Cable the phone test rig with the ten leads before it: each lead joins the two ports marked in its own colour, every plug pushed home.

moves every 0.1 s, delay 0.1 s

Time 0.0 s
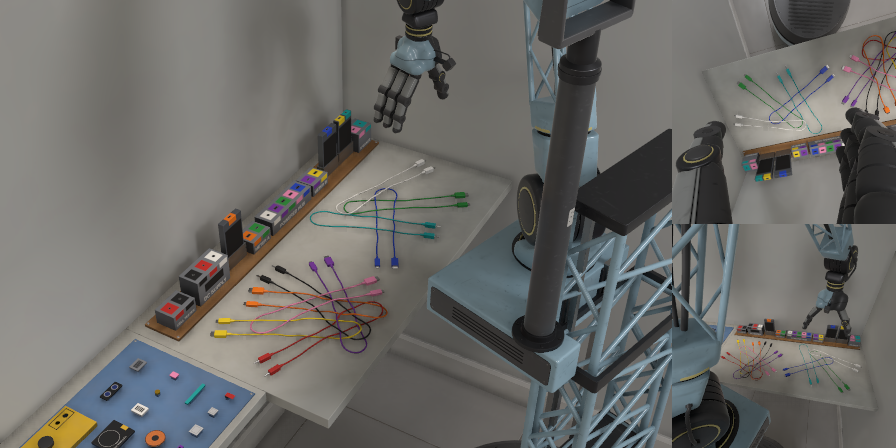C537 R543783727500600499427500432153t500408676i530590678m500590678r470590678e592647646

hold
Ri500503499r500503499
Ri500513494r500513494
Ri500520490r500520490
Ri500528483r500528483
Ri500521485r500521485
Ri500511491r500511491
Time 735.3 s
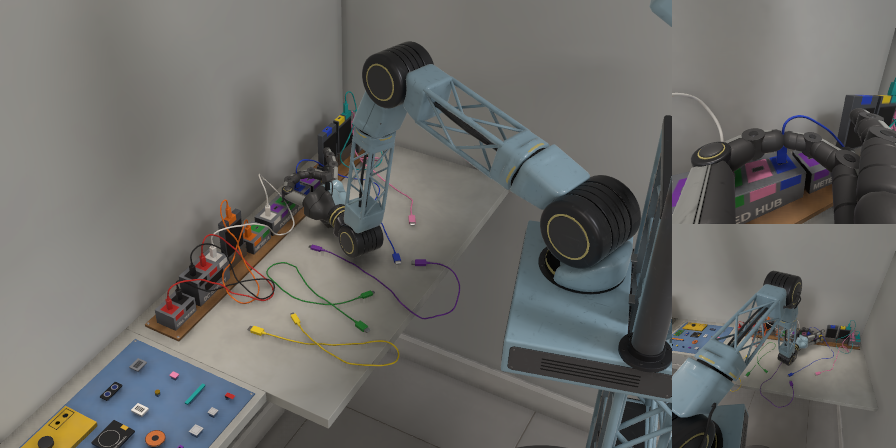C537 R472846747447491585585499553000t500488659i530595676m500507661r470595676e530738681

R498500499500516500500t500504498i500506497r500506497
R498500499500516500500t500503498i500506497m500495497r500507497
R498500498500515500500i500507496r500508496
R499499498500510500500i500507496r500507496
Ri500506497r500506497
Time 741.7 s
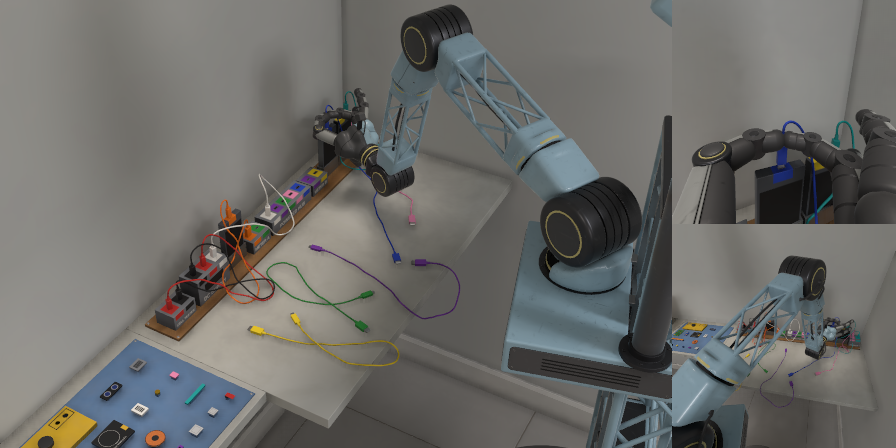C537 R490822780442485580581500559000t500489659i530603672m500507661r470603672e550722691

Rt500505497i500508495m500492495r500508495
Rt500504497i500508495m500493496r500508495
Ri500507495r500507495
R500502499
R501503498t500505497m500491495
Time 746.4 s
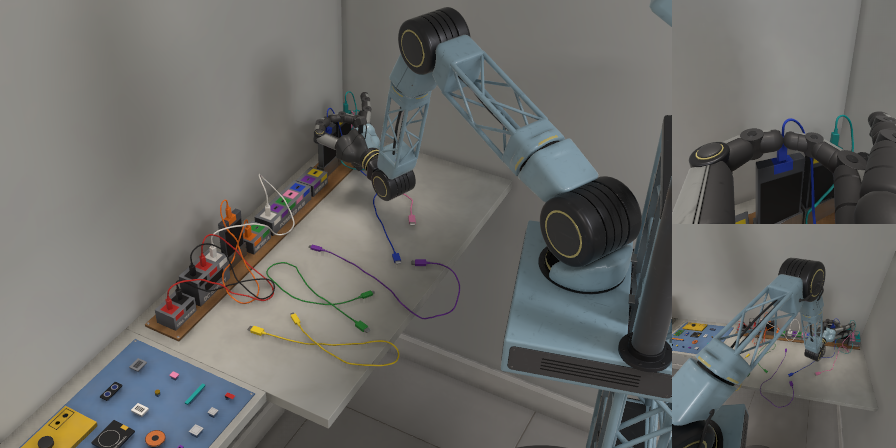C537 R492824778442485580581500559005t500484658i530618663m500512659r470617663e549723691

R511499483t500499500i500507494m500502501r500508493
R508496478t500499500m500501501r500504496
R503492472m500501500
R495492457500500499500t500499500i500504496m500501500
R489494443501500497500i500505496
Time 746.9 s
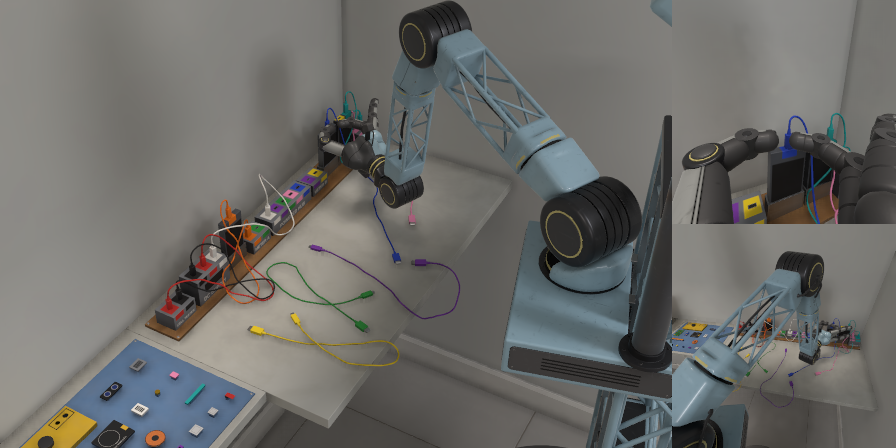C537 R495822764441486580581499559013t500481658i530620661m500517660r470624657e548717688

R484496435503500489500
R483499435504500479500e470474460
R483500438506500471500i500501499
R483501441507499466500
R484502447507496464500
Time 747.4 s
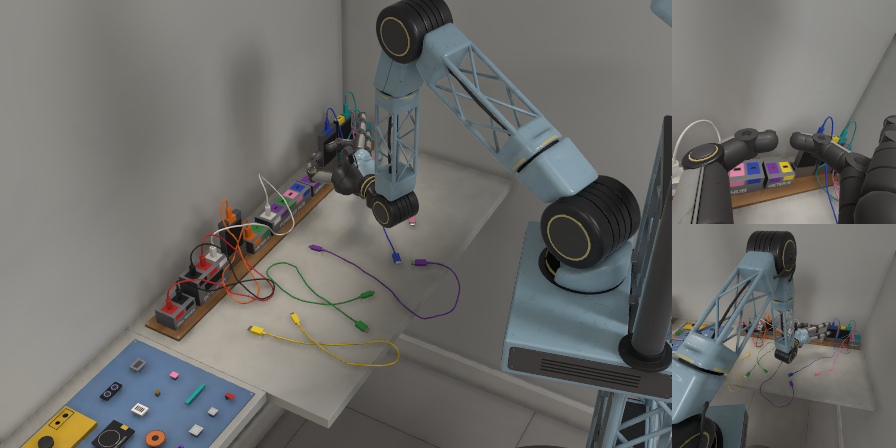C537 R487821731439503579573463558014t500481658i530625657m500517660r470624657e534703667

R485503451507494463500
R486504455507493464500
R487504457507491465500
R487504459507489465500
R488504460507487465500
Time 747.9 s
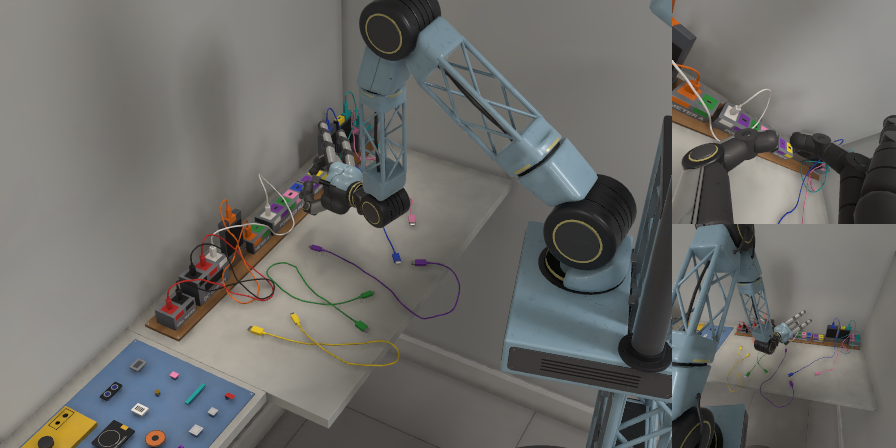C537 R480824708439532572525421556014t500481658i530625657m500517660r470624657e528686640

R488505461506485466500
R488506462506483467500
R488506463505482469500
R487506464505480470500
R487506465505478470500
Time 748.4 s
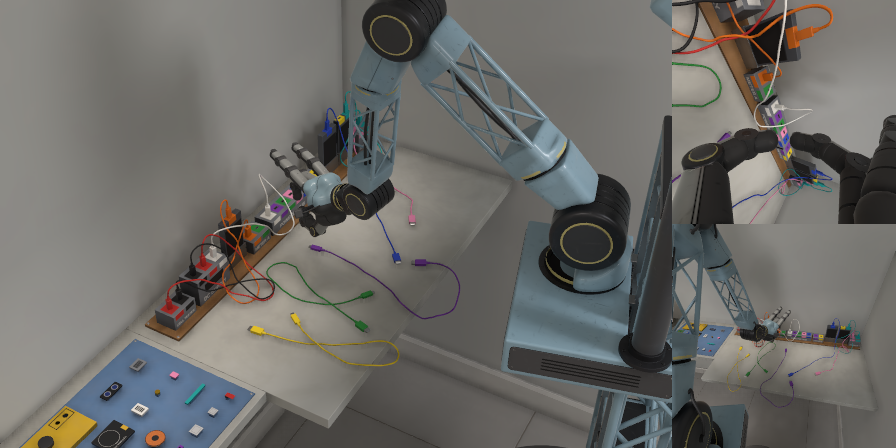C537 R474827688444559559461419543014t500481658i530625657m500517660r470624657e530675618

R488507466504477471500
R489508466503475473500
R489509466503474474500
R489509467502473476500
R487509467501471477500
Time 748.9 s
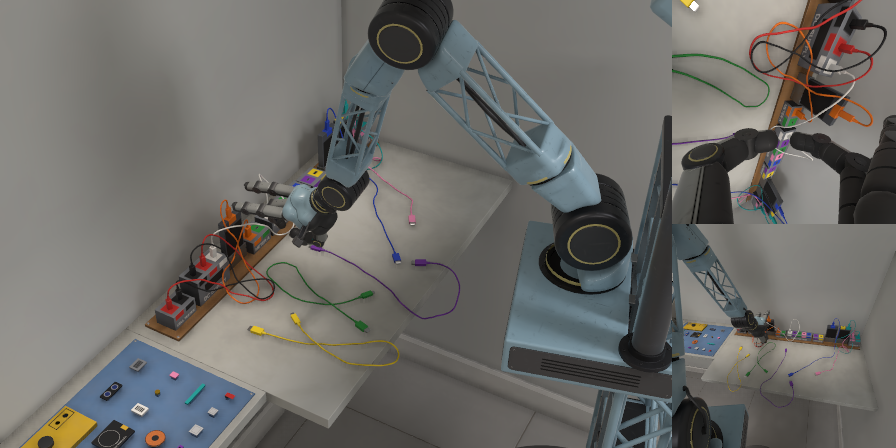C537 R468832669455580540415448508014t500481658i530625657m500517660r470624657e531671604

R488510468500470479500
R488511469499469480500
R488511468498469482500
R488511470498469484500
R488513470496468485500e504508545
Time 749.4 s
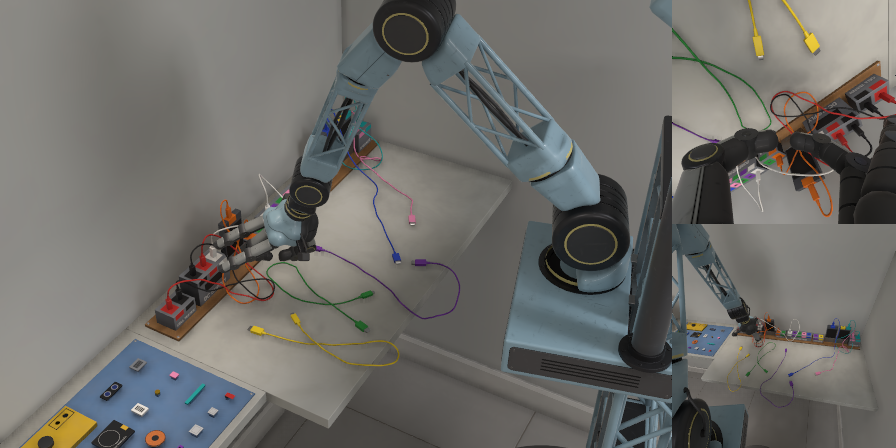C537 R462838652470593519412481457014t500481658i530625657m500517660r470624657e533671613

R487515468495466486500
R486518465493464488500
R486519466492465490500
R486523466491468492500
R486527466491471493500
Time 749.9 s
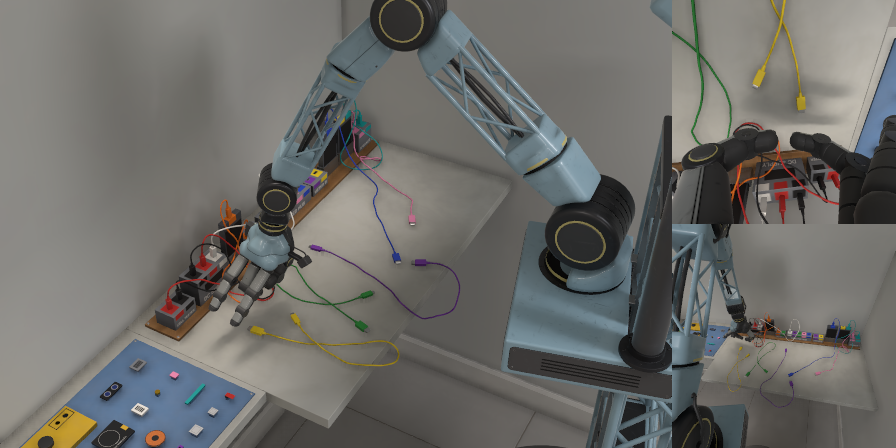C537 R456848634487599496450490414014t500481658i530625657m500517660r470624657e530682636

R490527475493481496500
R494521486496492499500
R498512493
hold
hold
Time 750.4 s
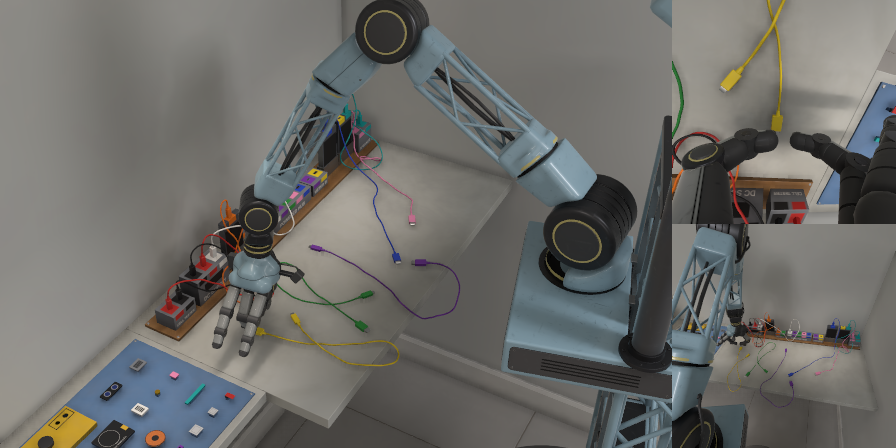C537 R454857626492599488466486407014t500481658i530625657m500517660r470624657e525692643

hold
hold
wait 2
R504504500501502500500
R507508499501503499500
R509510497502504499500
